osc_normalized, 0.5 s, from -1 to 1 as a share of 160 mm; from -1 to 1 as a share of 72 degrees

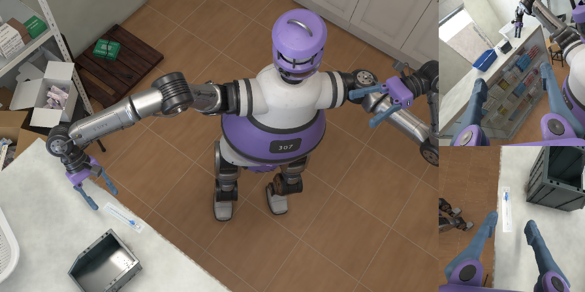R 377 -621 86, 53 37 -77, 57 -82 0, 53. L 279 116 288, 21 -94 -26, -95 -14 -27, 100. Camera 838 -392 1295, -43 9 -90, 13 99 4

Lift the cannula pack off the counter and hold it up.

[0.043, 0.080, -0.327, 0.001, -0.002, -0.007, -0.06, 0.000, 0.000, 0.000, 0.000, 0.000, 0.000, -1.00]
